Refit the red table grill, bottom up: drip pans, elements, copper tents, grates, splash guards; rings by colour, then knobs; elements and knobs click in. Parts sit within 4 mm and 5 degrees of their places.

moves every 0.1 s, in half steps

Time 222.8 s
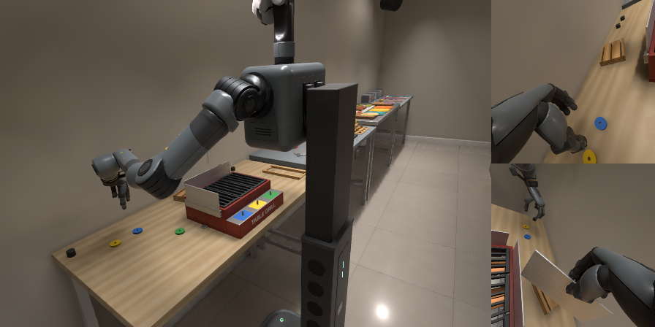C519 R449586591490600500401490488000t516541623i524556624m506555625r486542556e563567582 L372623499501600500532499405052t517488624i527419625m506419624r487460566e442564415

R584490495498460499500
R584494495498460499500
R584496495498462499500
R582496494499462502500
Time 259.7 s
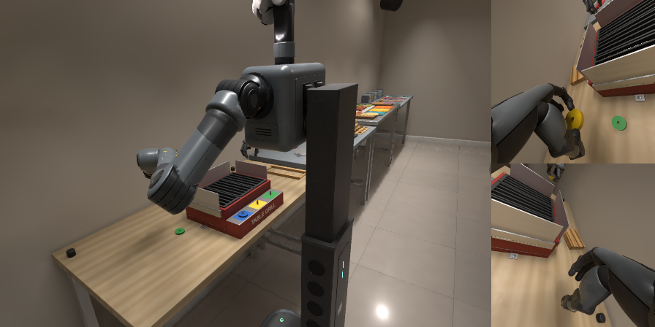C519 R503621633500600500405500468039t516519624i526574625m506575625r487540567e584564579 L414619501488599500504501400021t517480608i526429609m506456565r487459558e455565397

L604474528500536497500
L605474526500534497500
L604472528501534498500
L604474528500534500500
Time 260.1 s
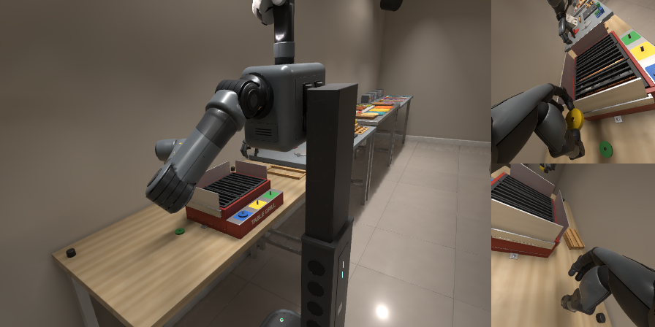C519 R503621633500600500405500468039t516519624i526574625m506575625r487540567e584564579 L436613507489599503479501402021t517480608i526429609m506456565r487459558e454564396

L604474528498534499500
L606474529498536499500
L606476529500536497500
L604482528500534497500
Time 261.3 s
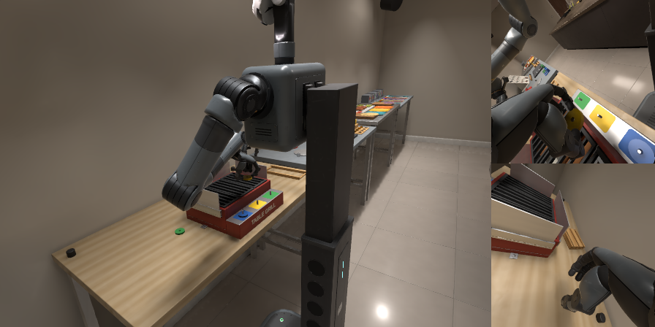C519 R503622633500600500405500468039t516519624i526574625m506575625r487540567e584564579 L498614523494600508421500439021t517480608i526429609m506456565r487459558e454578423

L552570511500516500500
L538582509500512500500
L526588505501508498500
L514580501501504498500
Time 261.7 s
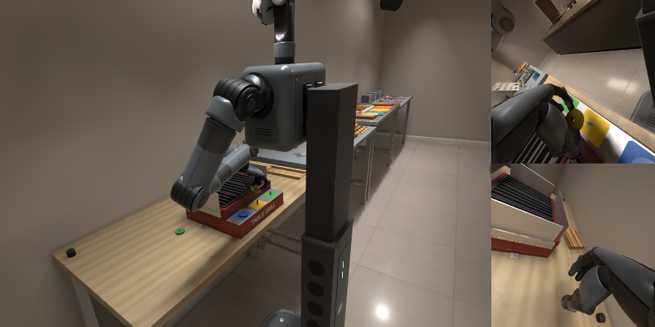C519 R503622633500600500405500468039t516519624i526574625m506575625r487540567e584564579 L507633525495600508415500447021t517480608i526429609m506456565r487459558e458582427

L507562500
L503532500
L500510500
hold
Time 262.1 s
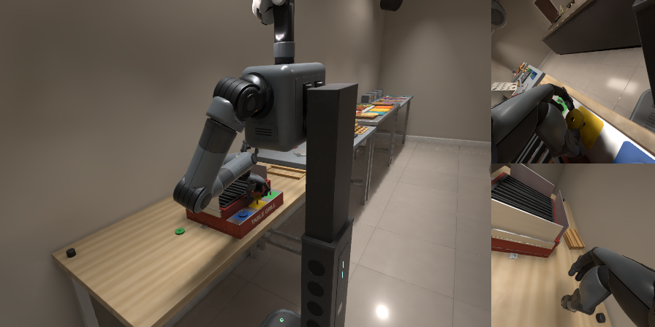C519 R503622633500600500405500468039t516519624i526574625m506575625r487540567e584564579 L508639525495600509415500447021t517480608i526429609m506456565r487459558e460583427

hold
L501502498498502499500
L501508498498502496500
L500508500
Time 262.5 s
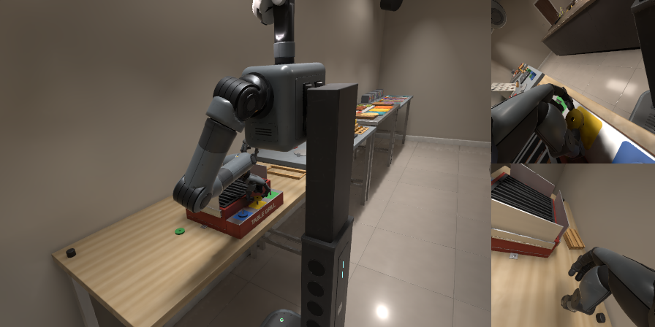C519 R503622633500600500405500468039t516519624i526574625m506575625r487540567e584564579 L508640525497600508415501448021t517480608i526429609m506456565r487459558e459582428

L499506502
L500508500
L501510498
L501510498
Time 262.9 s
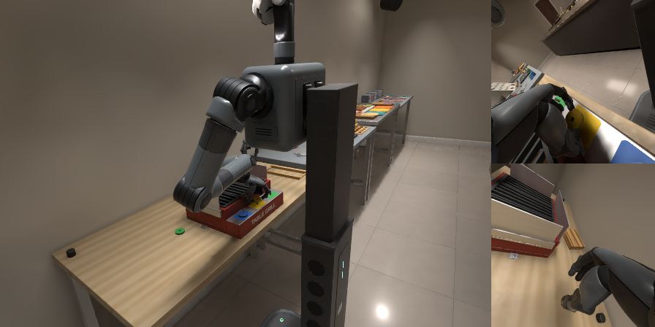C519 R503622633500600500405500468039t516519624i526574625m506575625r487540567e584564579 L508642525497600508415501448021t517480608i526429609m506456565r487459558e460583428

L500508500
L500506500
L500502500
hold
hold
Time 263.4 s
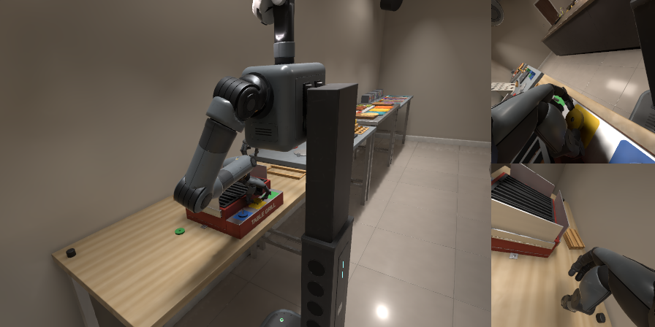C519 R503622633500600500405500468039t516519624i526574625m506575625r487540567e584564579 L508643525497600508415501448021t517480608i526429609m506456565r487459558e460583428

L500506500
L500512500
L500514500
L501512498
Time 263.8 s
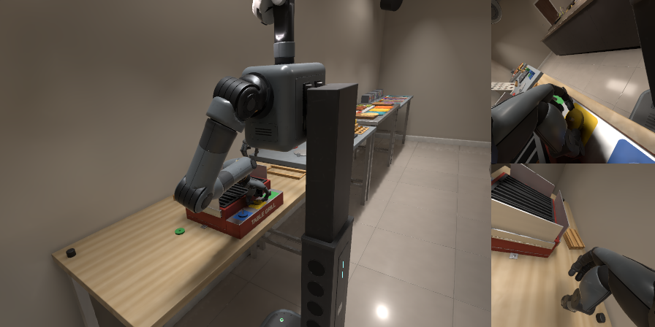C519 R503622633500600500405500468039t516519624i526574625m506575625r487540567e584564579 L508645525497600508415501448021t517480608i526429609m506456565r487459558e460583428

L501510498
L500508500
hold
hold
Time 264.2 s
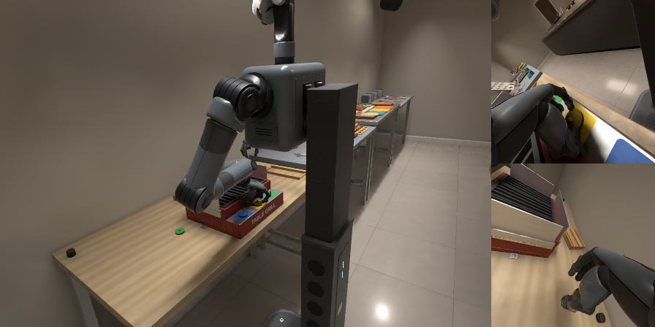C519 R503622633500600500405500468039t516519624i526574625m506575625r487540567e584564579 L508647525497600508415501448021t517480608i526429609m506456565r487459558e461583428

hold
L500502500t500499500i500502500
Lt500500499i500501500
Lt500501500i500499500
Lt500502500i500498500
Lt500503500i500497500
L500498500t500503500i500496500
L500482500t500505501i500494501m500500504r500501503
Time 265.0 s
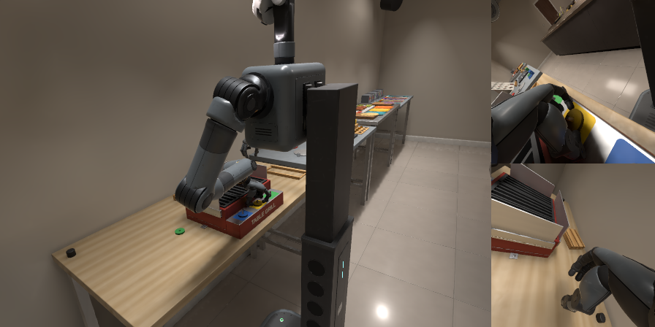C519 R503622633500600500405500468039t516519624i526574625m506575625r487540567e584564579 L508647525497600508415501448025t517483608i526426608m506456565r487459558e461583428

L498460499t500502500i500496500m500500506r500501505
L496442499t500502501i500497501m500500506r500501506
L493430500m500500505r500500505e488492496
L485422496m500500504
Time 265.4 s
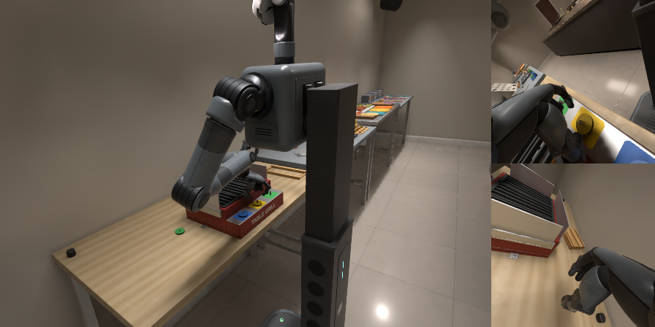C519 R503621633500600500405500468039t516519624i526574625m506575625r487540567e584564579 L507635525497600508415502448030t517486609i527421609m506456572r487460564e458582428

L475418494r500500502
L463424493500502500500
L450434490r500500501
L435444487500504500500
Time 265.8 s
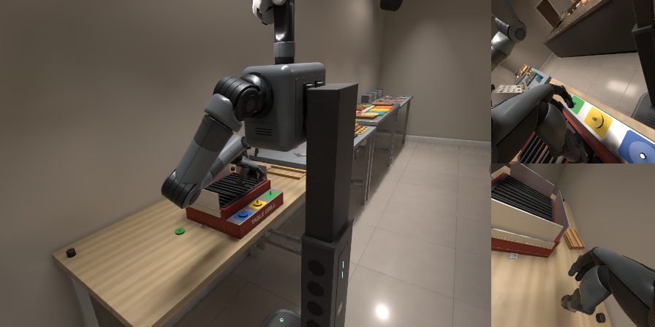C519 R503622633500600500405500468039t516519624i526574625m506575625r487540567e584564579 L499619523497600508414502448031t517486609i527421610m506456574r487460566e451577426

L426452482500504500500
L414462478500504500500
L405472477500504500500
L400480478500506500500e472458467
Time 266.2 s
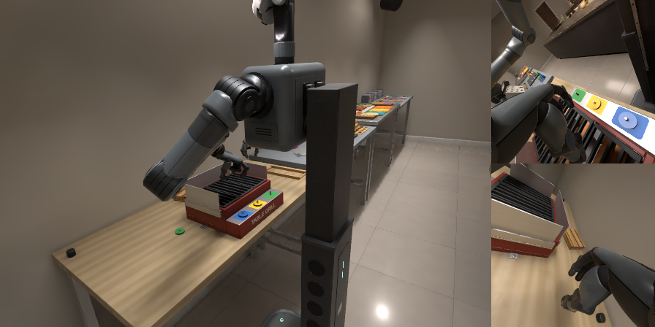C519 R503622633500600500405500468039t516519624i526574625m506575625r487540567e584564579 L481611519497600509413502451031t517486609i527421610m506456574r487460567e443567419

L398488476500506500500e478462469
L396494475500504500500e480464473
L396498475500504500500
L396504475500506500500
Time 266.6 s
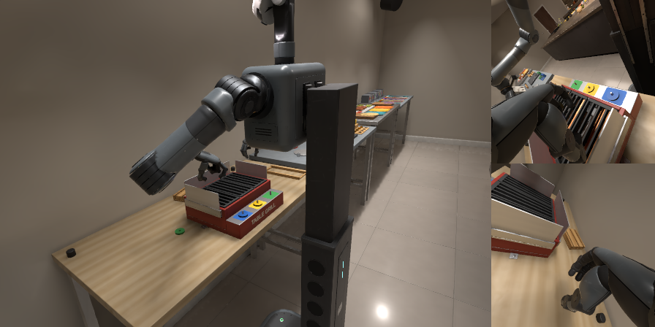C519 R503622633500600500405500468039t516519624i526574625m506575625r487540567e584564579 L459609514498599510411502454031t517486609i527421610m506456574r487460567e438560413

L398510476500506500500
L401520476500504500500
L405528477500504500500
L417538478500504500500
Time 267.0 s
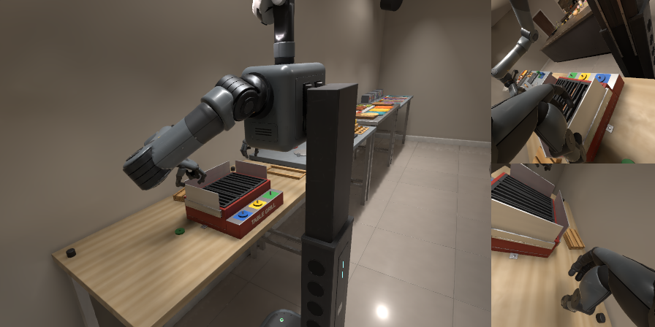C519 R503621633500600500405500468039t516519624i526574625m506575625r487540567e584564579 L438613509498599510410503457031t517486609i527421610m506456574r487460567e436556412

L429546482
L441560486499502502500
L453572490500502503500
L469582492502502501500
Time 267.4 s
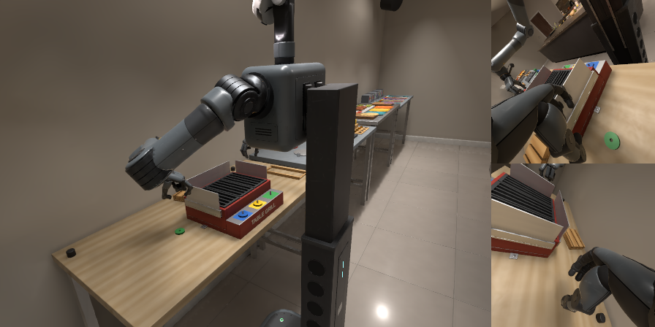C519 R503621633500600500405500468039t516519624i526574625m506575625r487540567e584564579 L424626506498599511409503459031t517486609i527421610m506456574r487460567e436558416

L481588496
L490596497
L497598498
L501582498
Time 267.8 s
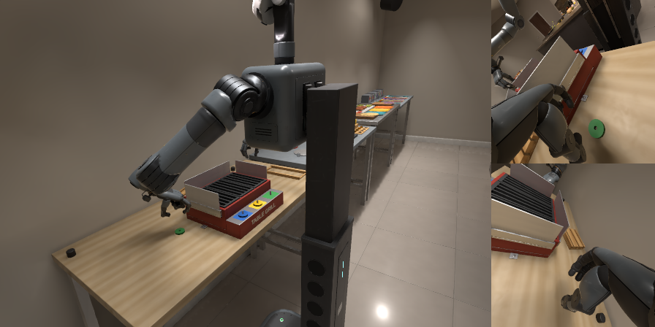C519 R503621633500600500405500468039t516519624i526574625m506575625r487540567e584564579 L421643505499599511409503460031t517486609i527421610m506456574r487460567e439565423

L503558500
L500530500
L500510500
hold
